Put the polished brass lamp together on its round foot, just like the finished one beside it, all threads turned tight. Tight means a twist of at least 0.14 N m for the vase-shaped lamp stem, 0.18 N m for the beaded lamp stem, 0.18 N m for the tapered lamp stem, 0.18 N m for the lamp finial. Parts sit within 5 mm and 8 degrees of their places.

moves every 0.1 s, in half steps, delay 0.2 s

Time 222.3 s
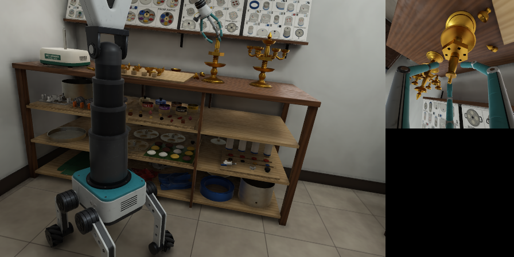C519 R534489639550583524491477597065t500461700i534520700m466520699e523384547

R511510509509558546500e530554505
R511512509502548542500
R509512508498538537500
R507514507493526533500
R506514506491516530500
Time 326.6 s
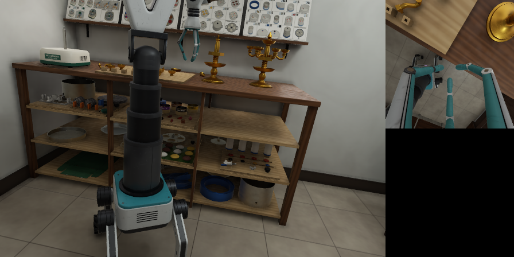C519 R489518582503599509599498486037t500475699i522513700m479512699e573417571

R350494508519502500500e304424605
R345494508519502500500e301442584
R350496508516502501500e312464560
R361502508515502503500e352512550
R396516510511502502500e405560544
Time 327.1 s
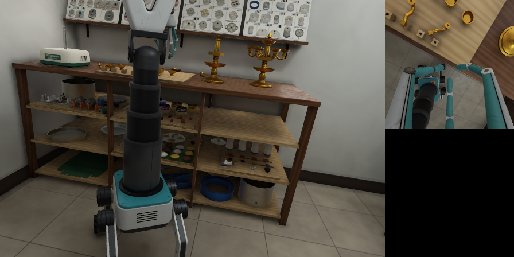C519 R457517587505597522599499484037t500475699i522513700m479512699e528399594

R440532512e458578535
R476532511e491558521
R496520507
hold
hold
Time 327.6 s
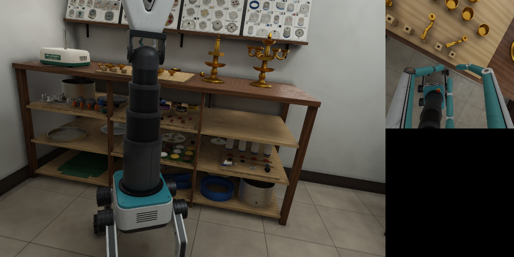C519 R446522590505597525599500483037t500475699i522513700m479512699e514410601

hold
hold
R499498502499500502500
R503502525490512508500
R510508554479524518500e594524487
R519514578465540525500e626532478
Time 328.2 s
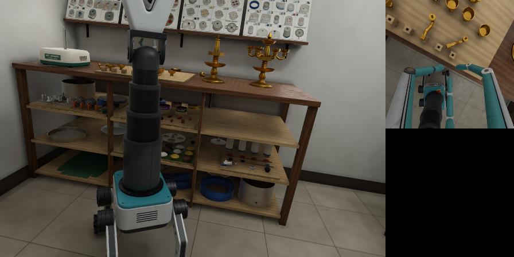C519 R446522591503597524598501482037t500475699i522513700m479512699e517410601

R524514589456550531500e624530470
R523514591450554530500e601530472
R521514590448556529500e571528479
R519520593447554523500e531520492
R517528592450550518500e498510503
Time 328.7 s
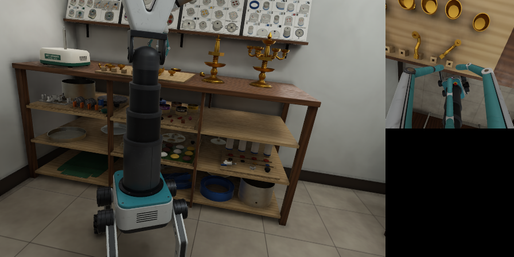C519 R450526607487599493584508447037t500475699i522513700m479512699e539416596

R506538568465534513500e474504512
R494542534483518508500e463496514
R491530506e475500510
hold
hold
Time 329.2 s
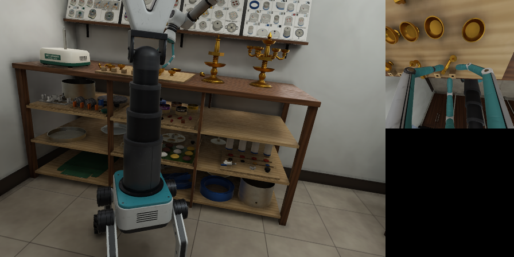C519 R451534619474593474569500428037t500475699i522513700m479512699e534416598

hold
hold
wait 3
R501498498
hold
hold
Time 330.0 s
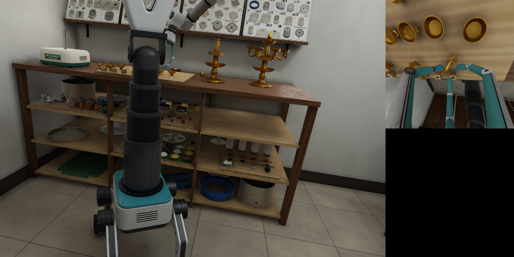C519 R451534619474593475569500428037t500475699i522513700m479512699e534416598

hold
hold
R495510492501500498500
R493522486e481502507
R490536482e467496510
R487540482501500498500e459496512
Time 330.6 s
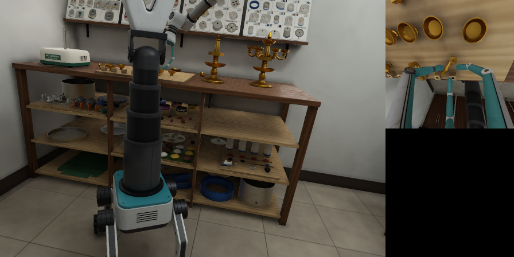C519 R451536618474593475569500428037t500475699i522513700m479512699e533416599

R488538485e460494510
R490530489e469498508
R494520494e480502506
R496510495e491504503
Re496504502
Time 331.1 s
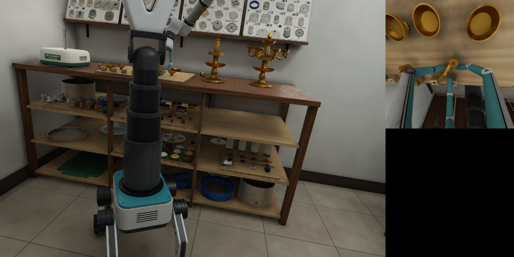C519 R449544616475594475569500428037t500475699i522513700m479512699e525415601

hold
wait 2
Rt500502500i498499500m502499500
R498496499t500505500i496497500m504498500
hold
Rt500505500i496498500m503498500
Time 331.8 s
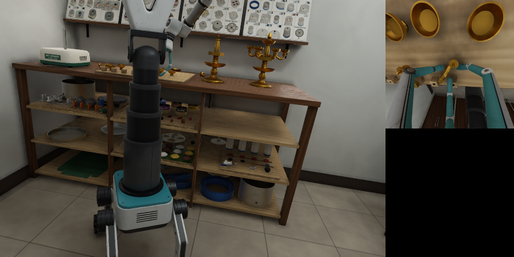C519 R449545615475594476569500428035t500476699i521512699m480512699e524414601

Rt500505500i496498500m503498500
Rt500505500i496498500m503498500
Rt500505500i496498500m503498500
Rt500505500i496498500m504498500
Rt500499500i496498500m504497500
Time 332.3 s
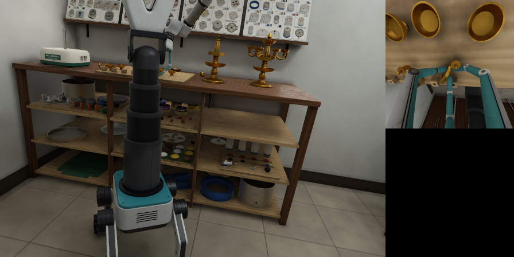C519 R448545616475594476569500428020t500485699i514508699m485509699e524414601

Rt500499500i496497500m504497500
Ri496497500m504496500
Ri496497500m504497500
Ri500500499m505497500
Rt500502499i499499499m501499499
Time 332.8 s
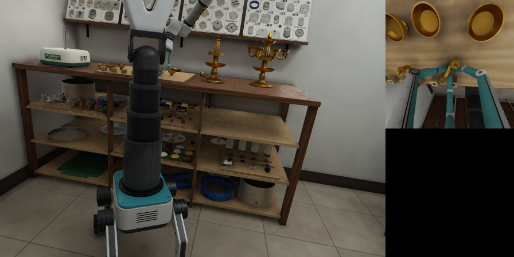C519 R448545616475594476569500428013t500484700i509505700m490507700e524414601

Rt500510497i491494496m508494496
Rt500517494i482488492m516489492
Rt500521492i477485489m522485489
Rt500521492i481486491m518486491
Ri482486491
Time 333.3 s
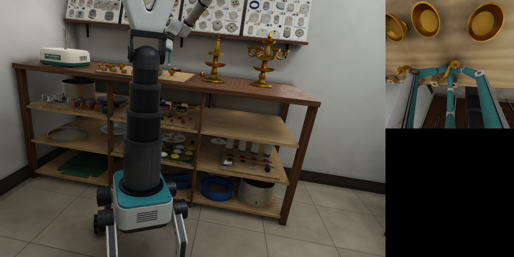C519 R448545616475594476569500428006t500485699i504504698m495505698e524414601

Rm516486491
Ri483485491
R498496496
R498494496
R498490496i483484491m515485492
R499486497
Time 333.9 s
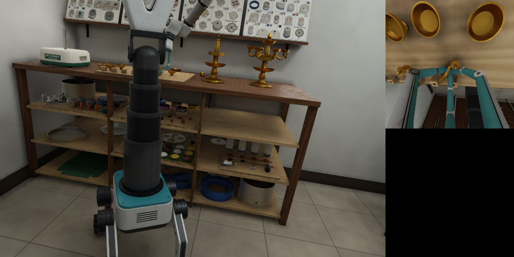C519 R448544615475594476569500428005t500486699i504504698m495505698e524414601

R499482497
R499478497i484483490m515484491
R499472497
R499468497
R498464499i485483490
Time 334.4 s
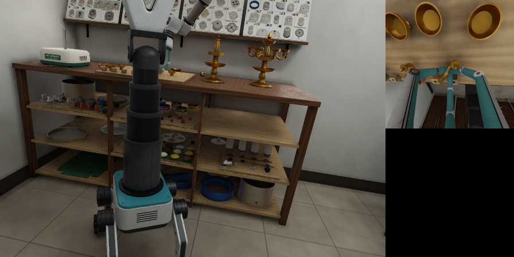C519 R448541615475594476569500428005t500485699i504504698m495504698e524412600

R498456499
R499444497
R499424497500502500500i486482491m514484492
R499406497
R498382496501504498500
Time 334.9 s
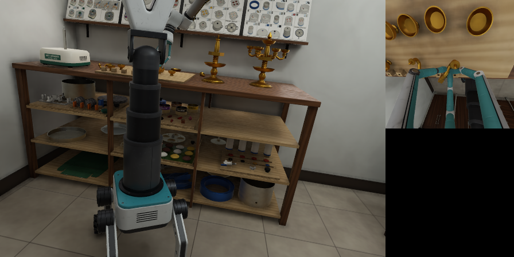C519 R448531616475594476569500427005t500485699i504503698m495504698e527405597

R499364494501506498500e540442459
R498348496503508499500m512484492e548446455
R500342496502508501500e557462456
R506338499500508500500e555464455
R514340500500508500500i487482491e549464453
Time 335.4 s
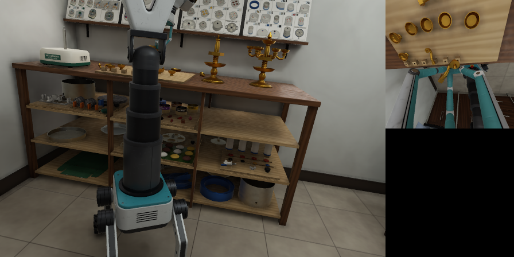C519 R448502616473594479565501424004t500485699i504503698m495503698e535392588

R540350509500510500500e554468449
R570368517500510500500
R606404528500510500500t500522492i488482492m511485493
R629438536502510501500
R644470542503510499500
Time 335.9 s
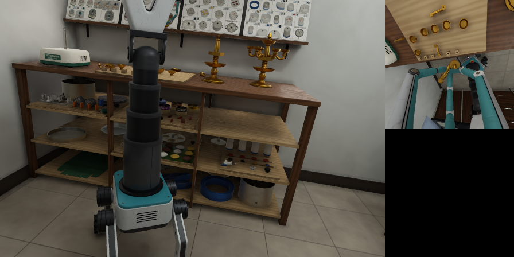C519 R462470619471594482559502419005t500484699i504503698m495503698e548386576

R650486544501512498500
R652496545501512498500
R653498543501512498500m510484494
R653500543501510498500
R651498542501510498500
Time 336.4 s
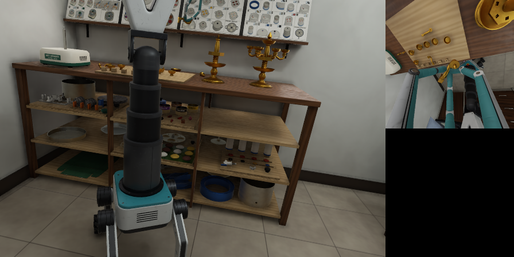C519 R492468628469594485552504414005t500484699i504503698m495503698e566394565

R650498544503510499500
R650498544503510499500
R653498543503510499500
R651504542501510498500i489482492m509484493
R644526542501508498500
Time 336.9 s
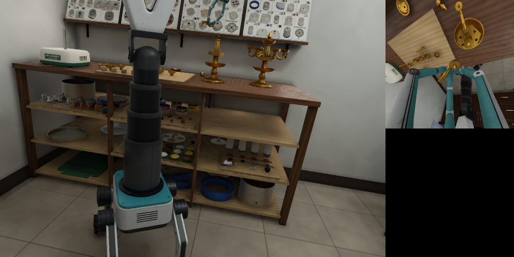C519 R526468638467594489545505411005t500484699i504502698m495503699e576404560

R630554538501508498500
R598586529501506498500
R563606517502506497500
R530608505
R510596499503504499500
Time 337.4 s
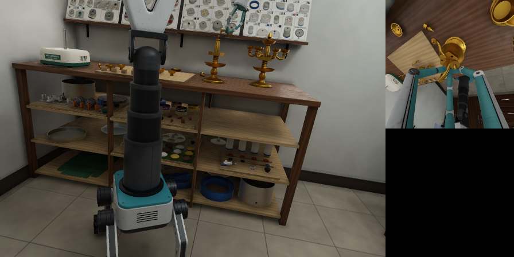C519 R552484646466594491539505408005t500484699i504502698m495503698e578412562

R500572496503502499500
R498554496
R498532496
R498516496
R499504494
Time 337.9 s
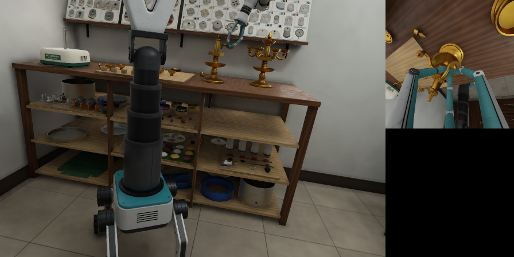C519 R553498646466594492538506408005t500484699i504502698m495503698e579418562

hold
hold
hold
hold
hold
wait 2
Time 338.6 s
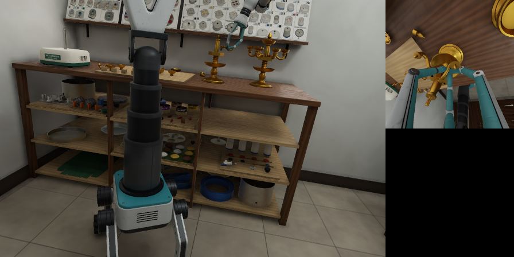C519 R553499646466594492538506408005t500484699i504502698m495503698e579418562

hold
R499498494502500501500
R500504493505498503500
R500508493506496506500
R502508494
R500506496
R498504496t500523491m508483493
R499502494
